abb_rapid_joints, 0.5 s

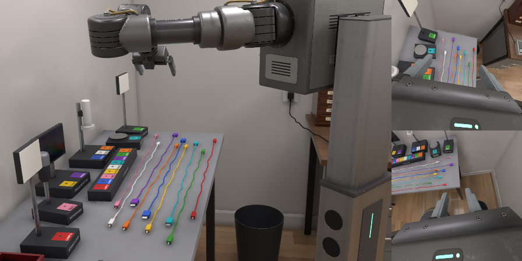R joints 61 60 -42 120 -71 -4 -88, 538 -270 349, 46 54 -71, 77 -64 0, 40. L joints 84 66 -77 120 -52 -2 -86, 538 270 346, 46 -54 -71, -77 -64 0, 110. Torso joints 865. Base. Camera -771 1115 625, 75 -58 -31, -62 -79 -2
T_ROB_R: MoveAbsJ [60.9,59.8,-42.0,119.6,-71.0,-4.3,-88.4], vmax, fine, tool0;
T_ROB_R: g_MoveTo 40.3;
T_ROB_L: MoveAbsJ [83.9,66.2,-77.3,120.4,-52.4,-1.7,-86.2], vmax, fine, tool0;
T_ROB_L: g_MoveTo 110.0;
Set_torso [864.7];
Set_base [0.0,0.0,0.0];

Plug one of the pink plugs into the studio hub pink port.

T_ROB_R: MoveAbsJ [60.8,60.4,-41.7,120.8,-70.9,-4.3,-87.7], vmax, fine, tool0;
T_ROB_L: MoveAbsJ [84.0,66.7,-77.1,121.5,-52.4,-1.9,-85.7], vmax, fine, tool0;
Set_base [78.0,0.0,0.0];
